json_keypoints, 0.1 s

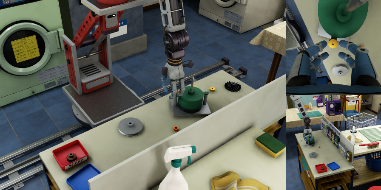R 742 -47 97, 0 0 -100, 98 -19 0, 31, tips 18 -23 147, 18 23 147, -18 22 146, -18 -22 146. Base. Camera 1548 -766 911, -65 45 -61, 57 82 0
{"arm": {"points": [742.2, -47.7, 217.3, 717.2, -42.6, 97.3, 767.0, -52.1, 97.3], "thumb": [18.4, -23.4, 146.8], "index": [18.4, 23.3, 146.8], "middle": [-18.4, 22.1, 146.2], "ring": [-18.4, -22.0, 146.3]}, "base": [0.0, 0.0, 0.000]}

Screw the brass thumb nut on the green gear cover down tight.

{"arm": {"points": [751.5, -46.7, 217.3, 727.2, -54.1, 97.3, 775.4, -38.7, 97.3], "thumb": [18.4, -23.0, 146.1], "index": [18.4, 23.2, 146.9], "middle": [-18.4, 22.9, 146.2], "ring": [-18.4, -22.1, 146.2]}}
